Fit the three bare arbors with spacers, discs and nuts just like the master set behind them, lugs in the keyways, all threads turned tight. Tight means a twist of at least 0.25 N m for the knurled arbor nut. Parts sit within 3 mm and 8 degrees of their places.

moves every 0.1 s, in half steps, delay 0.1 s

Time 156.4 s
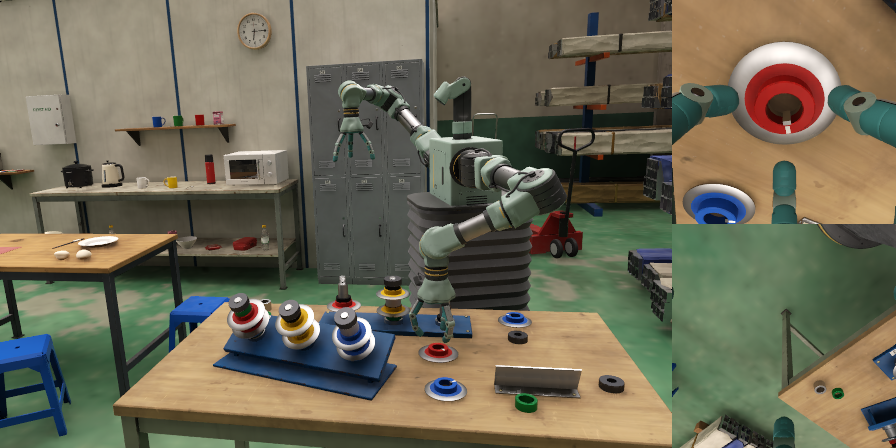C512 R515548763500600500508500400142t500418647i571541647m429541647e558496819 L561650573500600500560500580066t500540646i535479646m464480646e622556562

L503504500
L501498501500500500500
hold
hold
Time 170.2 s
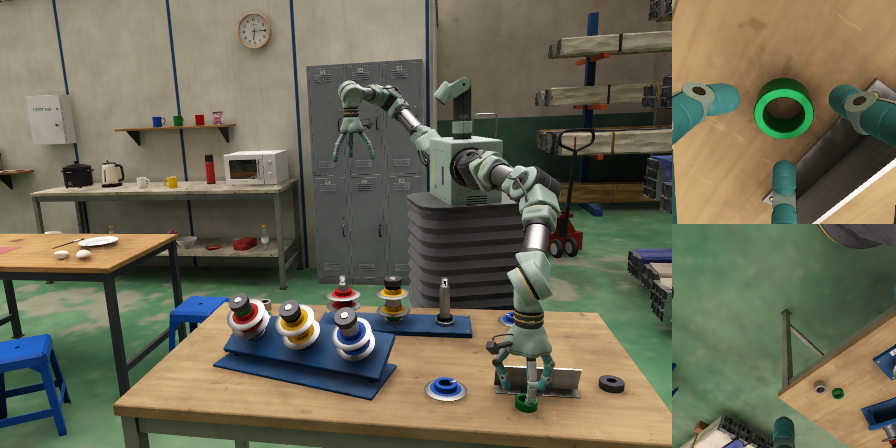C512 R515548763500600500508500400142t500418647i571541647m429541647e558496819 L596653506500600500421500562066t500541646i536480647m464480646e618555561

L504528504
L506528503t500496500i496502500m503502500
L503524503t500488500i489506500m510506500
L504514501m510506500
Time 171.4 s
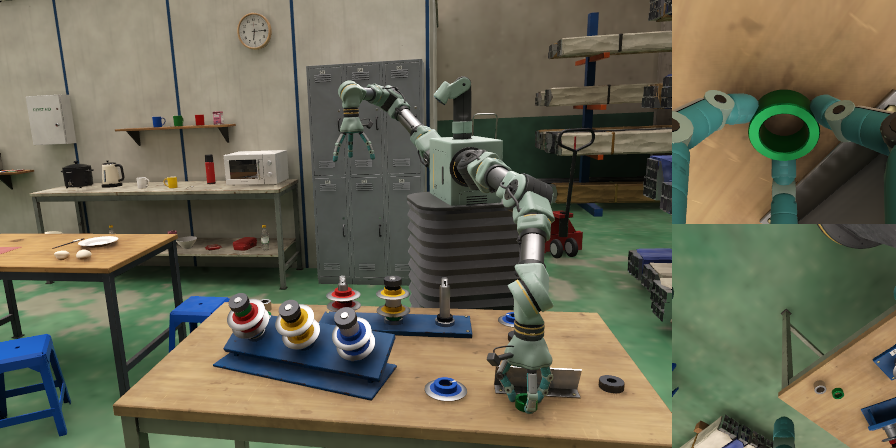C512 R515548763500600500508500400142t500418647i571541647m429541647e558496819 L597660506500600500421500562039t500527646i524487646m476486646e613559561

L501432504t500477490i470517483m528517484
L501404504
L496390510i471517483e570452511
L485396524e562460510
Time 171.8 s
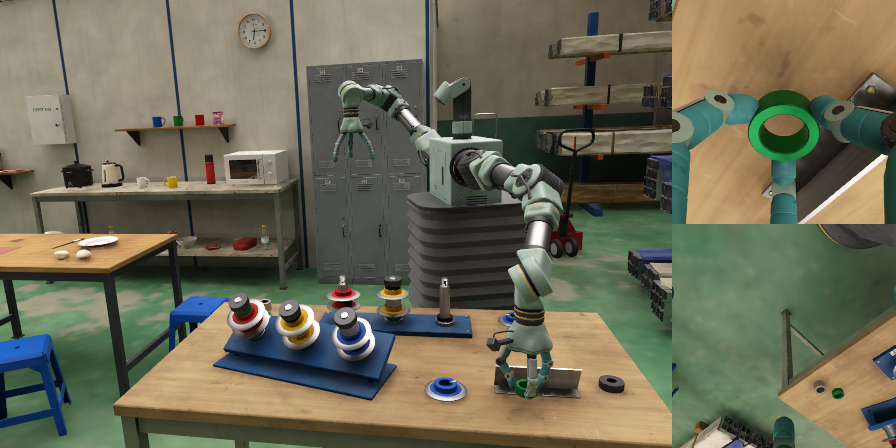C512 R515548763500600500508500400142t500418647i571541647m429541647e558496819 L596649507500600500421500562038t500527646i524487646m476486646e620554561

L466416547
L443440573
L421456599
L407466616
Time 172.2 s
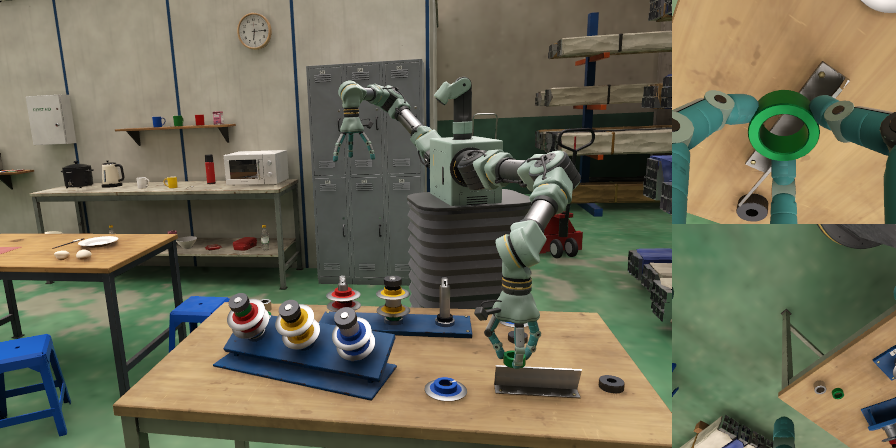C512 R515548763500600500508500400142t500418647i571541647m429541647e558496819 L590636515500600500421500561038t500527646i524487646m476486646e630546563

L402468628
L401470632500500500500e487500496
L399470633t500478491i471516484m527517485
L398470632
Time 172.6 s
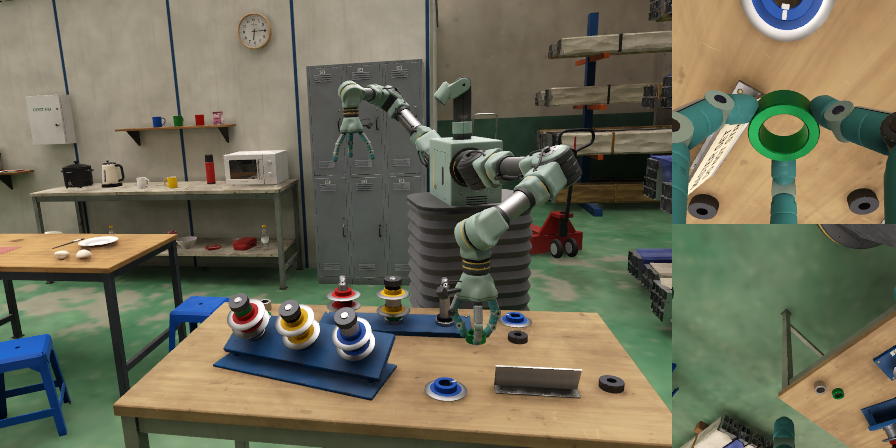C512 R515549763500600500508500400142t500418647i571541647m429541647e558496819 L574632535500600499421501562038t500527646i524487646m476486646e631543564

L398470632
L398470632
L398470632i473515485m526516486
L398468632
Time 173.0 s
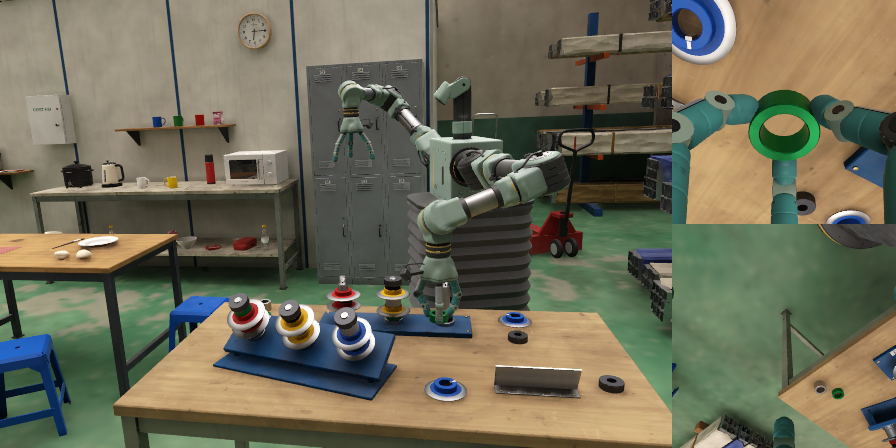C512 R515548763500600500508500400142t500418647i571541647m429541647e558496819 L556628557500600499421500562038t500527646i523487646m476486646e625545562

L399468631t500479491i474515486
L401470632t500480491m525515487
L399470633
L399470633e359556514
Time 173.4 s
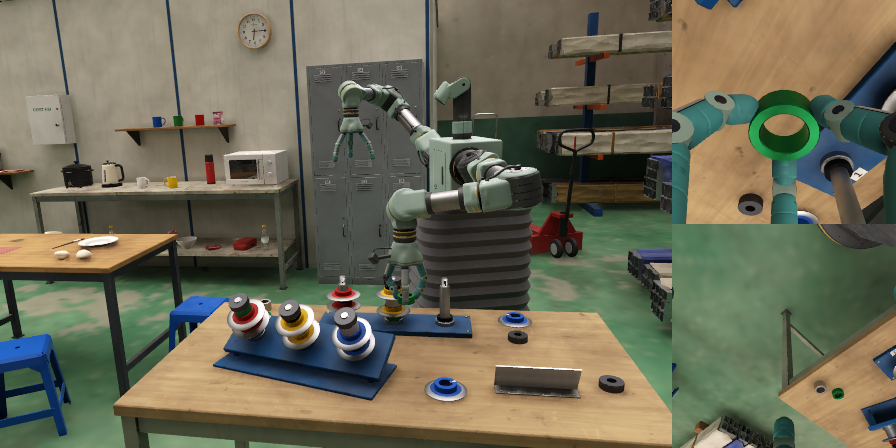C512 R515548763500600500508500400142t500418647i571541647m429541647e558496819 L539623578500600499421500562038t500527646i523487646m476486646e609553560

L398468632e352546524
L398468632e347536535
L398468632
L399470631
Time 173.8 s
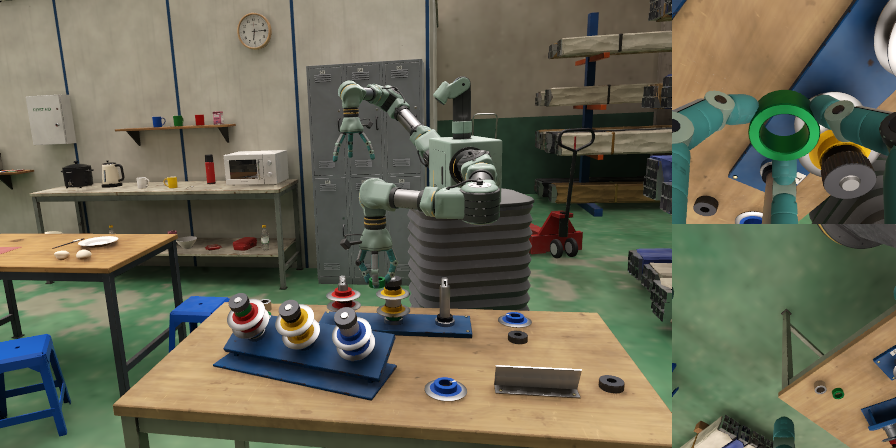C512 R515549763500600500508500400142t500418647i571541647m429541647e558495819 L522619600500600500421500561038t500527646i523487646m476486646e586562564

L405472625
L415476615
L431492595
L450514569
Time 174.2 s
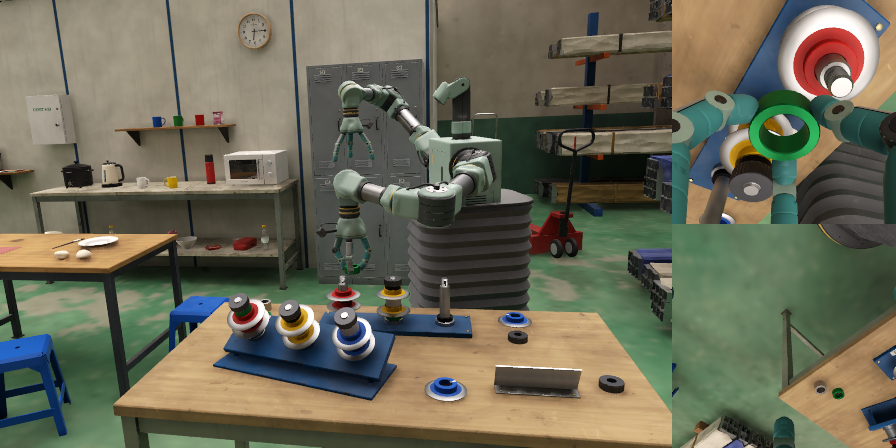C512 R515549763500600500508500400142t500418647i571541647m429541647e558496819 L506615620500600500421500562038t500527646i523487646m476486646e562564574

L470532543
L486542520
L495542509
L501542501
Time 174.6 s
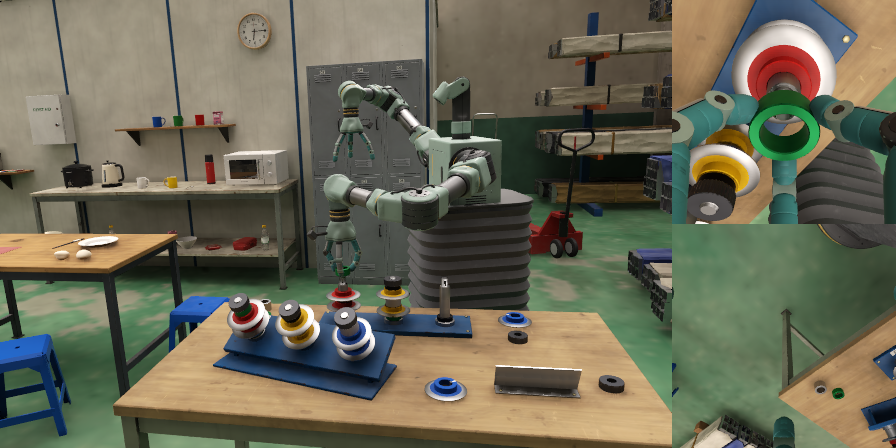C512 R515549763500600500508500400142t500418647i571541647m429541647e558496819 L500620627500600500421500562038t500527646i523487646m476486646e553567580

L501532501
L503518500
L501506501
hold
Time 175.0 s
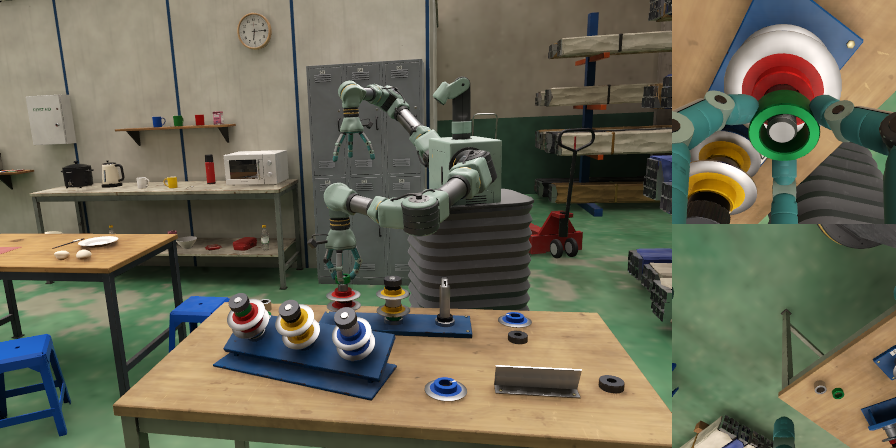C512 R515549763500600500508500400142t500418647i571541647m429541647e558496819 L500626627500600500421500562038t500527646i523487646m476486646e553571581

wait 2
L503496500
hold
L504496499
hold
L504496499
Li475515487
hold
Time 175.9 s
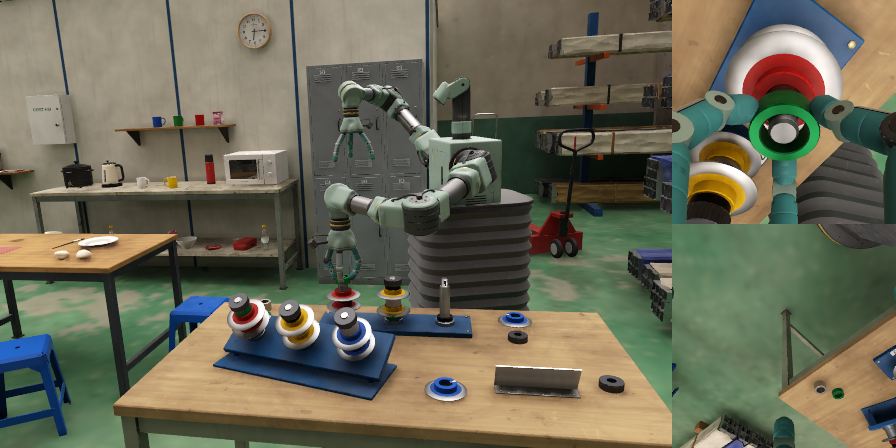C512 R515549763500600500508500400142t500418647i571541647m429541647e558496819 L500626627500600500421500562038t500527646i523487646m476486646e553571581

hold
L501504499
L501514499
L501522499
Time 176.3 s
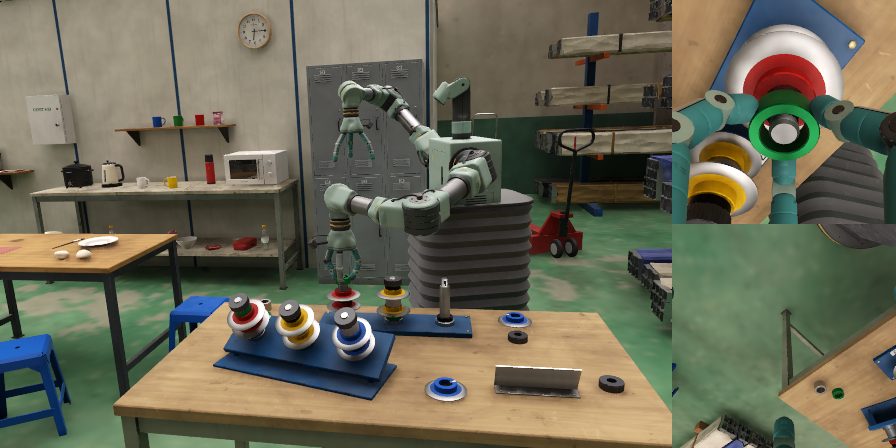C512 R515549763500600500508500400142t500418647i571541647m429541647e558496819 L500626627500600500421500562039t500527646i524487646m476486646e554571581

L501526499t500485494i480511491m518512491
L503522500t500495498i493504498m506504498
Lt500501500i501500500m499500500
L503504500t500502500i502499500m498499500
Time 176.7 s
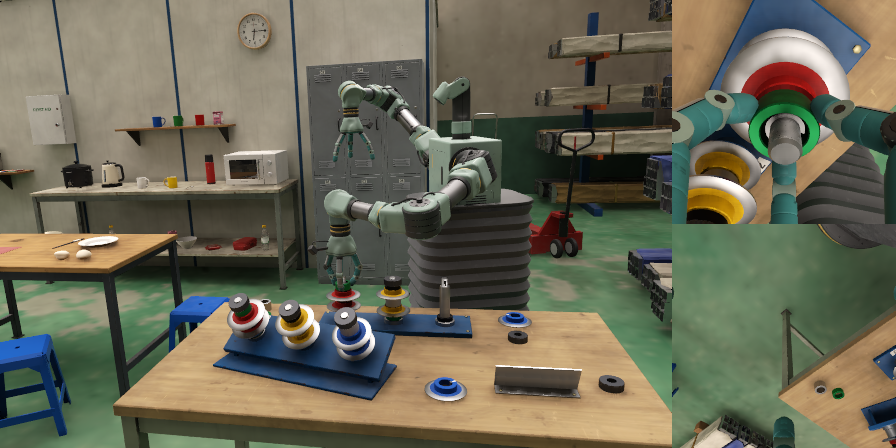C512 R515549763500600500508500400142t500418647i571541647m429541647e558496819 L500631627500600500421500562040t500528646i524487647m475486646e554573581

Lt500503500i502498500m498498500
Lt500503500i503498500m497498500
Lt500511500i509494500m491494500
Lm492495500
Lt500507500
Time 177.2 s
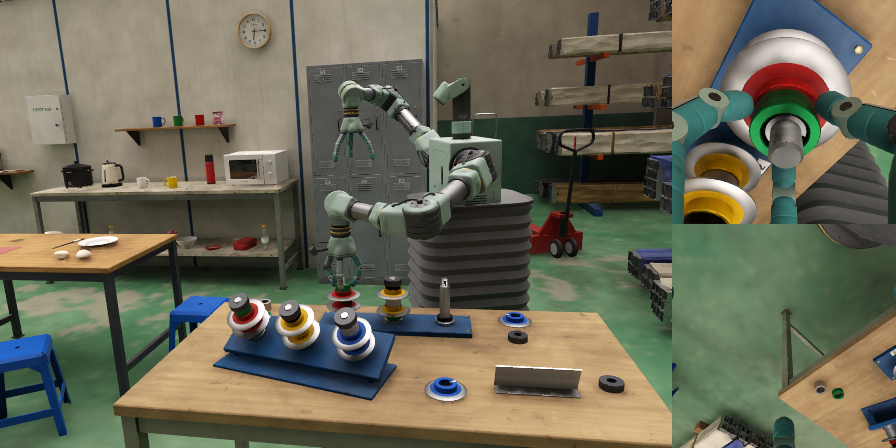C512 R515549763500600500508500400142t500418647i571541647m429541647e558496819 L500631626500600500421500562050t500534646i529484647m471483646e554574581

hold
L501484501
L501460501
L504432499
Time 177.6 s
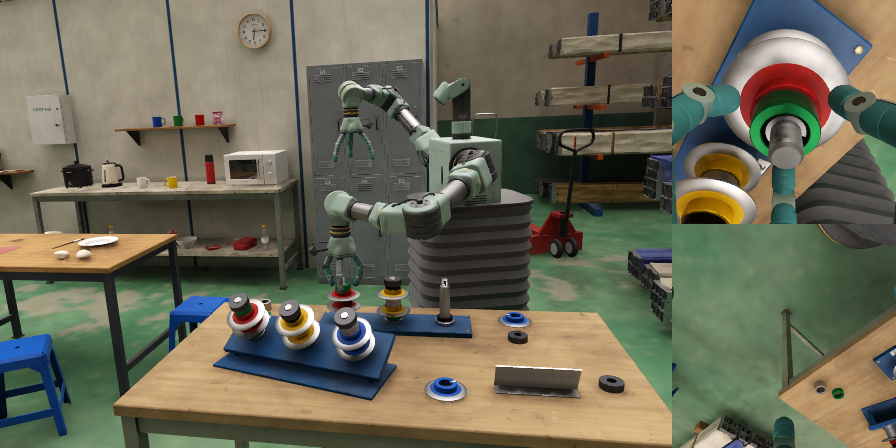C512 R515549763500600500508500400142t500418647i571541647m429541647e558496819 L500631626500600500421500562065t500541646i535480647m465480646e554574581

L511414494
L527418484
L548440471
L574468452
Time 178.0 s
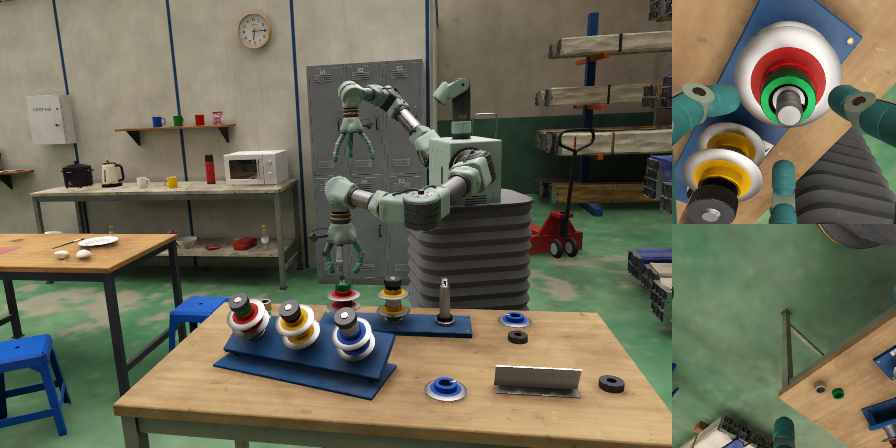C512 R515549763500600500508500400142t500418647i571541647m429541647e558496819 L502619626500600500421500562065t500541646i535480647m465479646e554567579

L602488432
L621502417
L635508408
L638510405
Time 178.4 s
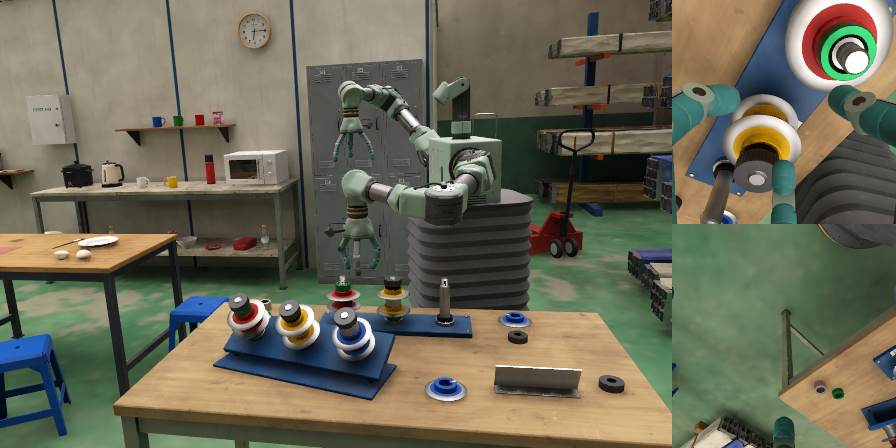C512 R515549763500600500508500400142t500418647i571541647m429541647e558496819 L516616616500600500421500562065t500541646i535480647m465479646e569564570

L640510407
L640514407
L638518408
L638522408
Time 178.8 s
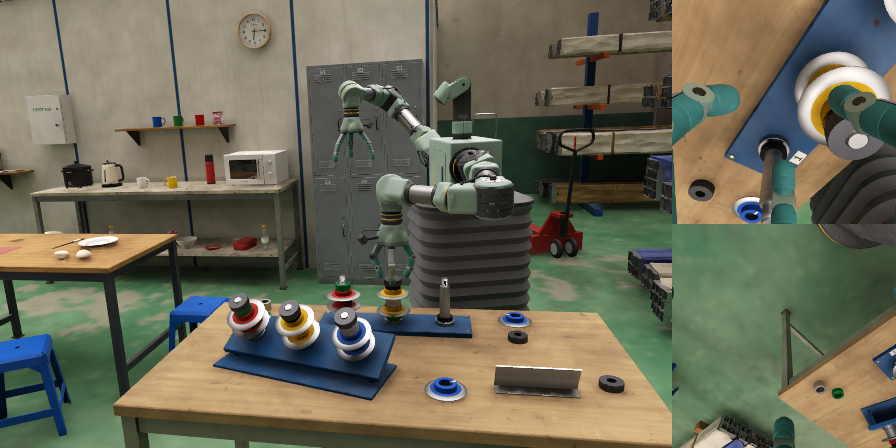C512 R515548763500600500508500400142t500418647i571541647m429541647e558496819 L538618600499600500421500562065t500541646i535480647m465479646e597558561

L638524408
L638526408
L638526408
L638528408e625434546
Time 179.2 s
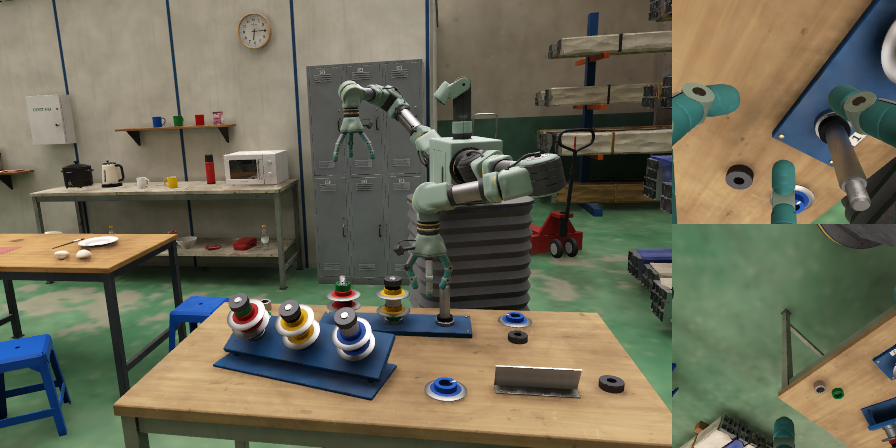C512 R515548763500600500508500400142t500418647i571541647m429541647e558496819 L561623584500600500421500562065t500541646i535480647m465479646e625545563

L638526408e613444550
L638526408e599458550
L638526405e586466549
L638528405e573476545
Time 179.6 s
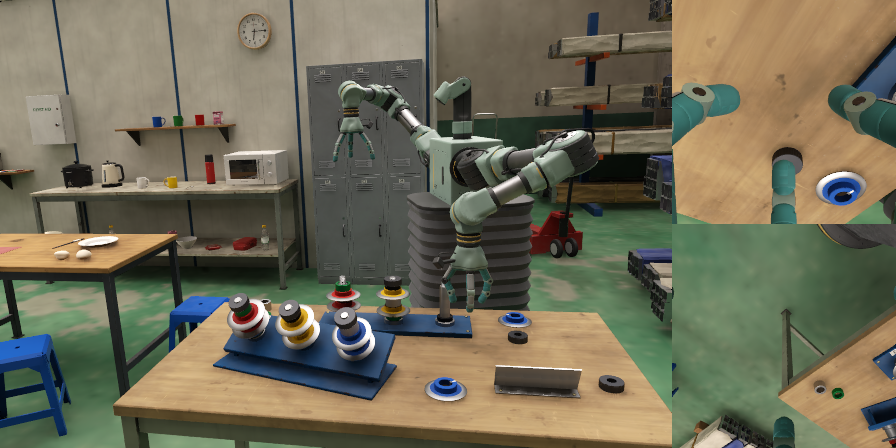C512 R515548763500600500508500400142t500418647i571541647m429541647e558496819 L583627569500600500421500562065t500541646i535480647m465479646e645534571

L640528407e562486540
L638526408e553496534
L638526408e543506527
L638526408e537516522
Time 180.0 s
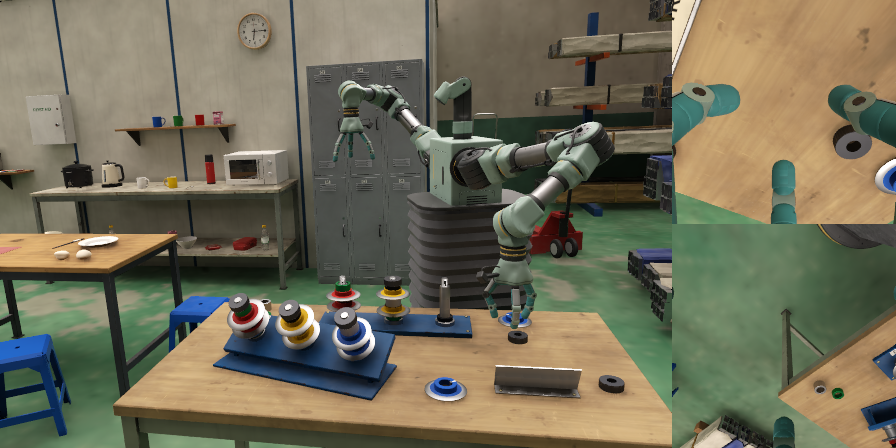C512 R515548763500600500508500400142t500418647i571541647m429541647e558496819 L606633553500600500421500561065t500541646i535480647m465479646e657531578

L638528408e530526515
L638528408e527542509
L637528410e520552502
L624538417
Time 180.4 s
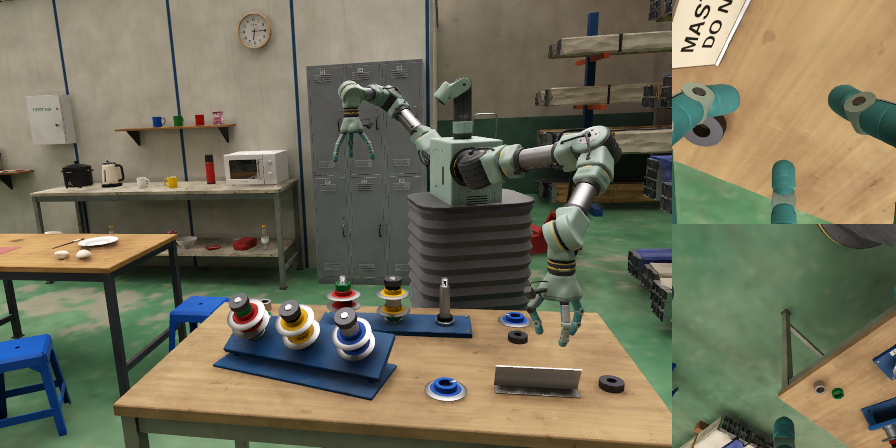C512 R515548763500600500508500400142t500418647i571541647m429541647e558496819 L628638537500600500421500561065t500541646i535480647m465479646e663535581

L606552430
L577564449
L550566468
L528552482
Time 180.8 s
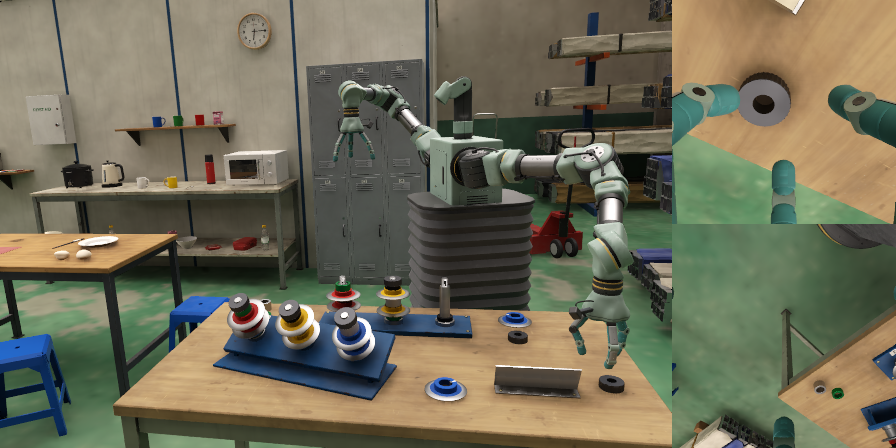C512 R515548763500600500508500400142t500418647i571541647m429541647e558496819 L647646525499600500421499561065t500541646i535480647m465479646e664546580

L514530494
hold
hold
L501498501
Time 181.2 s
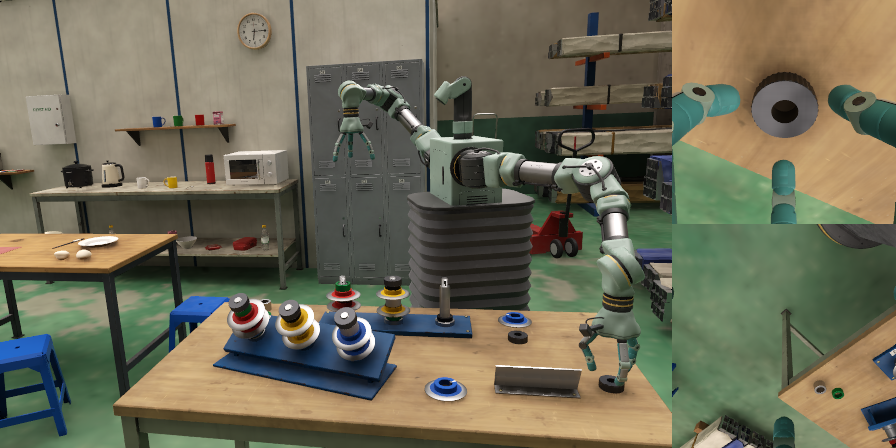C512 R515548763500600500508500400142t500418647i571541647m429541647e558496819 L650653522500600500421500562065t500541646i535480647m465479646e662553578

hold
L501500501
L501510501
L503522503
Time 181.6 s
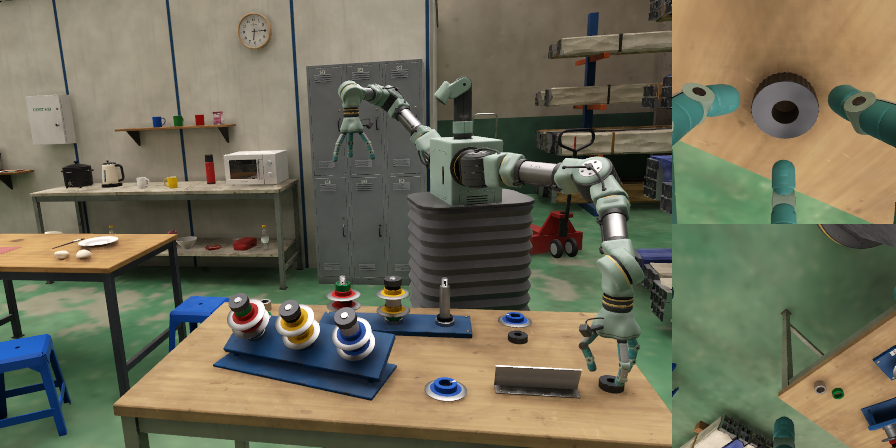C512 R515548763500600500508500400142t500418647i571541647m429541647e558496819 L650653522500600500421500562065t500541646i535480647m465479646e662553578

L503532503
L501534504t500496500i496502500m503502500
L501526501t500488500i489506500m510506500
L501516501
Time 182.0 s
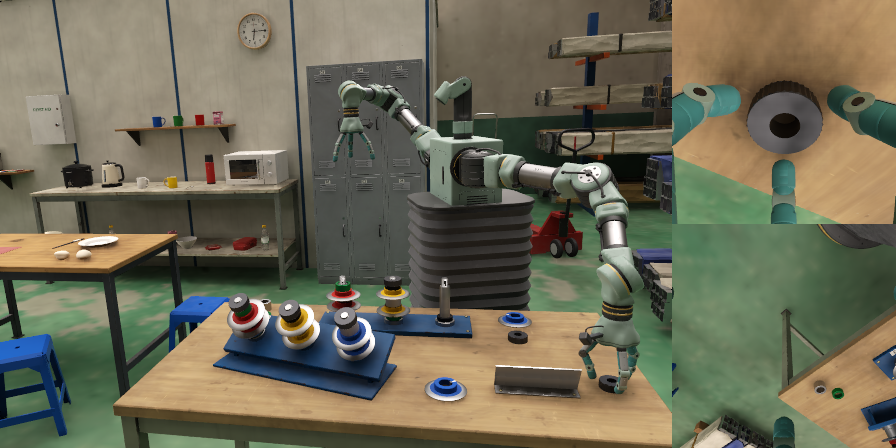C512 R515548763500600500508500400142t500418647i571541647m429541647e558496819 L650659522500600500421500562062t500539646i534481647m466480646e661557578

Lt500498500i496502499m503502500
Lt500491497i488507495m512507496
L503500503t500482492i477514488m523513489
Lt500474489i470518483m530518483
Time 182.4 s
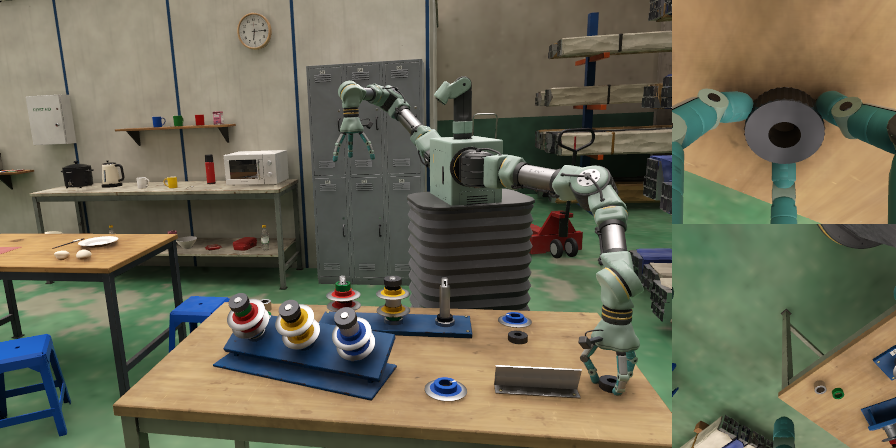C512 R515549763500600500508500400142t500418647i571541647m429541647e558496819 L650660522500600500421500562046t500531646i526485646m473484646e661558577

Lt500475488i469518482m530518482
Lt500475489
Lm530518483
hold
L500496503
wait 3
L500474503500496500500
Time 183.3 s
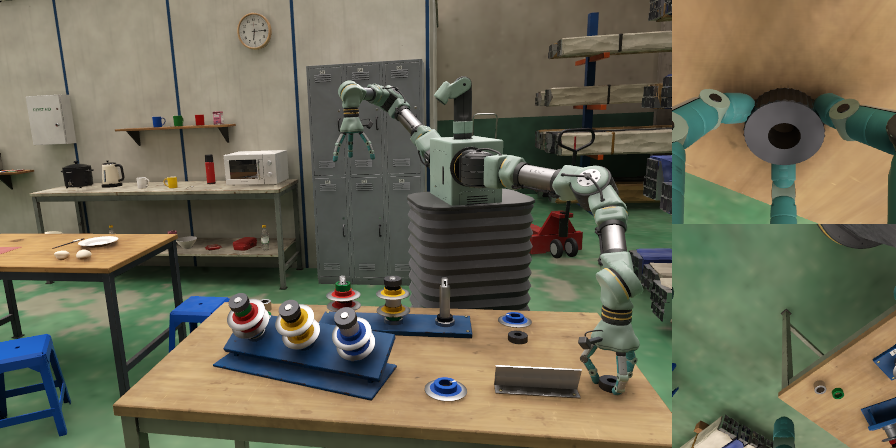C512 R515548763500600500508500400142t500418647i571541647m429541647e558496819 L650661522500600500421500562044t500530645i526485645m474484645e661558577

L499450504500488500500
Re500500500 L493418510500468500500e517436511
L479398519500448500500e519420515
L453400538500434500500
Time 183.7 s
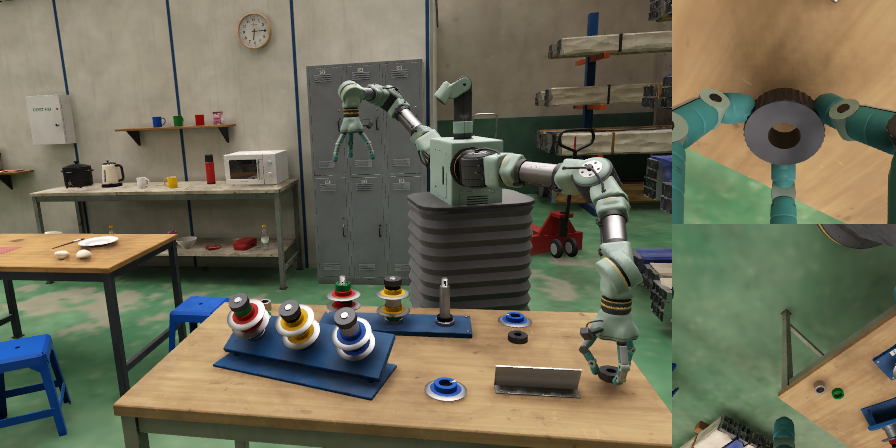C512 R515548763500600500508500400142t500418647i571541647m429541647e558496819 L649653523500600500415500553044t500530645i526485645m474484645e662553578

L423414557500426500500
L394434576500424500500
L377448587500424500500
L367458594500422503500e476444496
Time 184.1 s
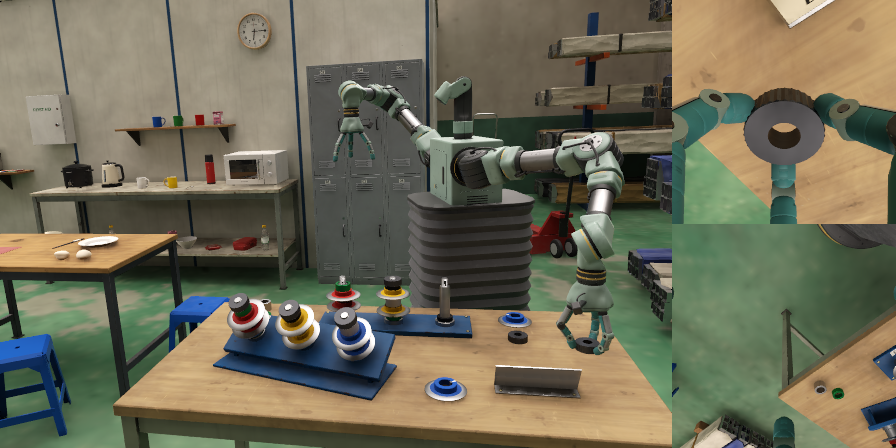C512 R515548763500600500508500400142t500418647i571541647m429541647e558496819 L636639532501600500401501515044t500530645i526485645m474484645e663538581

L366460599500422503500e476460493
L365460600500422503500e473476488
L365460600501422501500e464488479
L365460600501422501500e457500473
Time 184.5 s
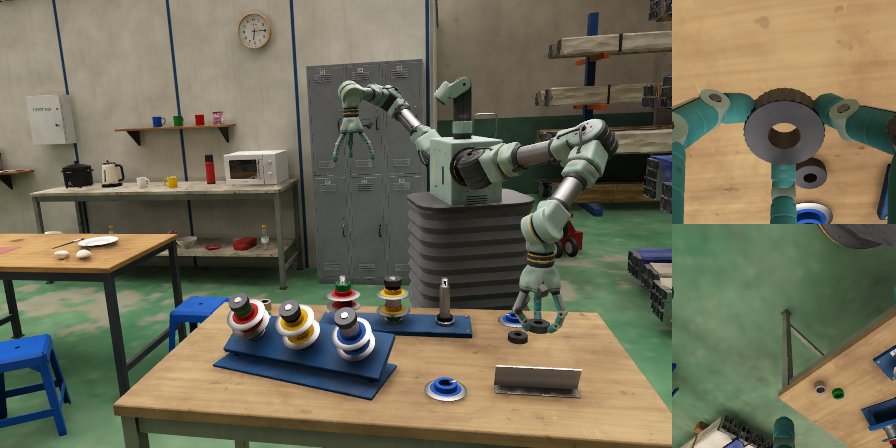C512 R515548763500600500508500400142t500418647i571541647m429541647e558495819 L614633548500600499404500472044t500530645i526485645m474484645e659530580

L363462599501422501500e450514466
L365462597500422500500e443526459
L365460597500422500500
L365460597499422501500
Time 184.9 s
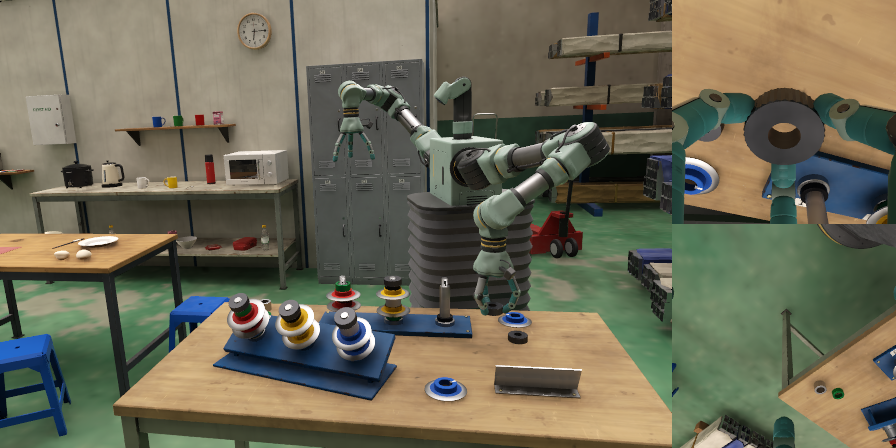C512 R515549763500600500508500400142t500418647i571541647m429541647e558496819 L591627564500600500425500434044t500530645i526485645m474484645e652531575

L366460599499422501500
L366460599500422503500
L366460599501422501500
L365460597501422501500m529519482
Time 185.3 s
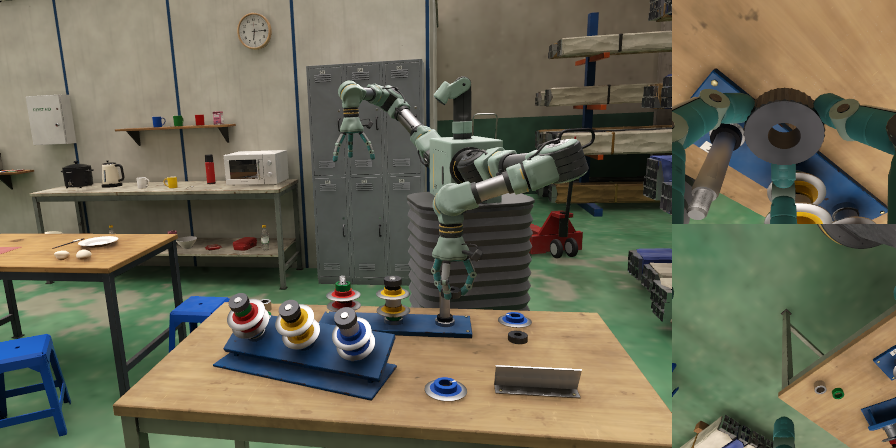C512 R515548763500600500508500400142t500418647i571541647m429541647e558496819 L568621580500600499460499408044t500530645i526485645m474484645e636539566

L365460597500422500500
L363460599500422500500
L365460600500422500500
L365460600500422503500e314558521
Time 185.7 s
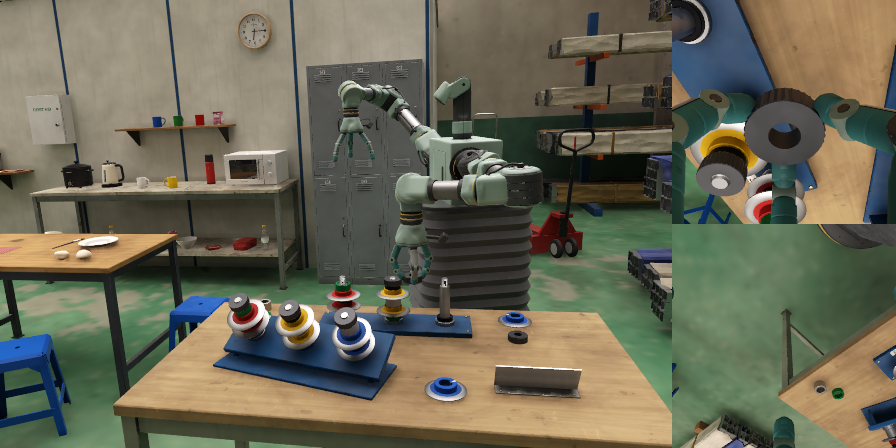C512 R515548763500600500508500400142t500418647i571541647m429541647e558496819 L545616595500600500503500400044t500530645i525485645m474485645e610552560

L368460600500422503500e315544539
L366458599499422501500
L369460599500424500500
L373464594500424500500
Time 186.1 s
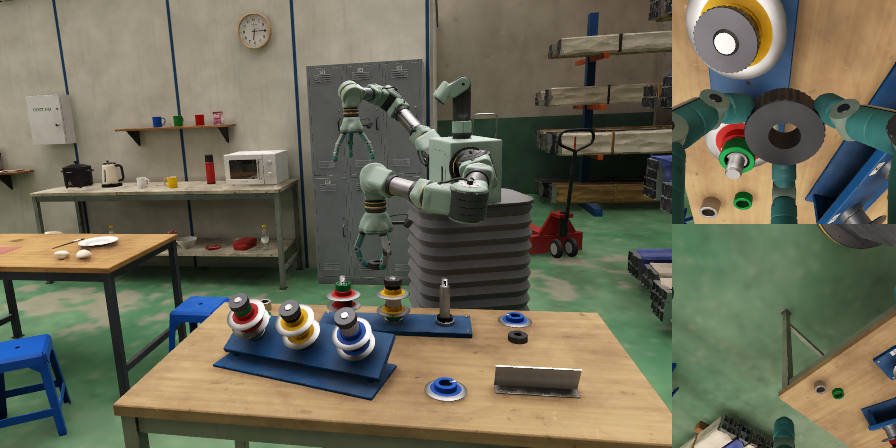C512 R515548763500600500508500400142t500418647i571541647m429541647e558495819 L523610611500600499546499411044t500530645i525485645m474485645e579561565

L386470587501428501500
L408482570500444503500
L434496551500464503500
L464504529
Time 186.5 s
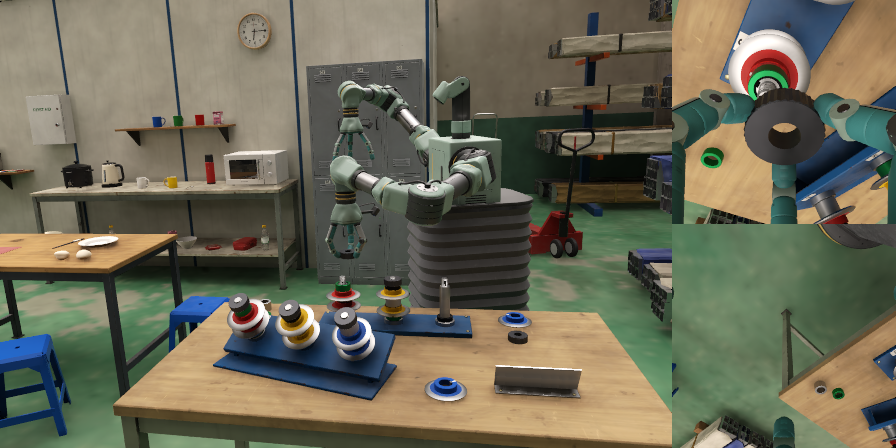C512 R515549763500600500508500400142t500418647i571541647m429541647e558495819 L504606625500600500576500435044t500530645i525485645m474485645e556564577

L485502513
L497500503500498500500
hold
hold
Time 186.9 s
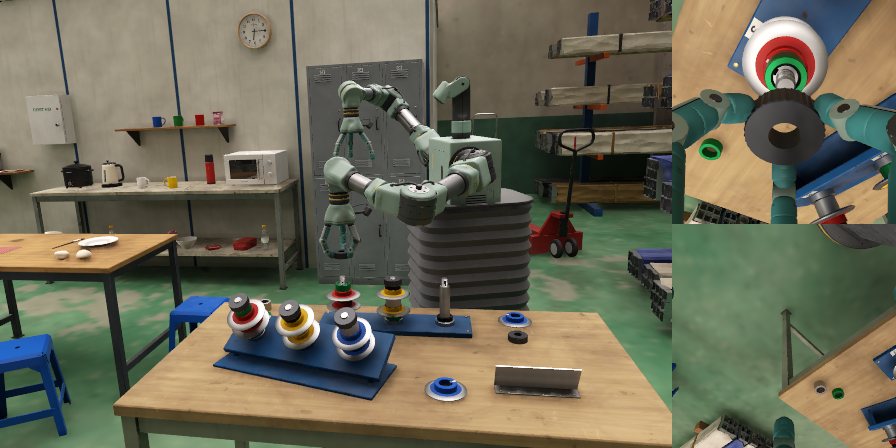C512 R515548763500600500508500400142t500418647i571541647m429541647e558495819 L500607627500600500579500439044t500530645i525485645m474485645e551565581

L501496501
L501506501500492500500
L501526499500478500500
L503548497500464500500
L503562497500454503500
